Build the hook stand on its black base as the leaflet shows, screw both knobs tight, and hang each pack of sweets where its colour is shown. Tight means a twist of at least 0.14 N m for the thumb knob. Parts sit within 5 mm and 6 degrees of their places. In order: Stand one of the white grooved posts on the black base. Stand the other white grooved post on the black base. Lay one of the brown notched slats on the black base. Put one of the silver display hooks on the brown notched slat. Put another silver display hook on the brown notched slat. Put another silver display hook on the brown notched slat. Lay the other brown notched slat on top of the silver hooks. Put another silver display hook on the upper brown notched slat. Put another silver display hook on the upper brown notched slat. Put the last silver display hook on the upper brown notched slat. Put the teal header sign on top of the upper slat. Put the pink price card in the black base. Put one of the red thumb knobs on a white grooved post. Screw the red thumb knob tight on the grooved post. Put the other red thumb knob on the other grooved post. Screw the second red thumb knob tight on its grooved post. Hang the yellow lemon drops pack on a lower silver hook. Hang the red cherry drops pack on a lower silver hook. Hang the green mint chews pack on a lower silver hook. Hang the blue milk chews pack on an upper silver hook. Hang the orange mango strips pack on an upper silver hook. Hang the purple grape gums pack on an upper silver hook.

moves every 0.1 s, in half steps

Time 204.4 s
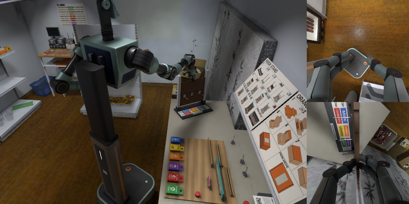C533 R582699637525595520460491591000t500490644i512507646m488506647e521642560 L377728583468593482510522597039t500529646i512472646m488472647e343649539

R497506497
R497506497
R497506497
R497506497
R499508496498500501500
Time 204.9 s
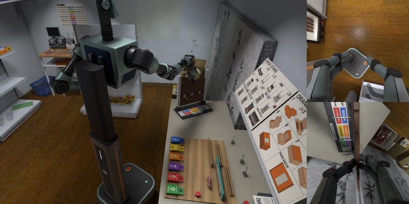C533 R582701637525595521460491591000t500490644i512507646m488507647e521642560 L377728583468593482510522597039t500529646i512472646m488472647e343649539

R499498498500500500500
R499498498500500500500
R499498498
hold
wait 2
Rt500522488i500482491m500480490
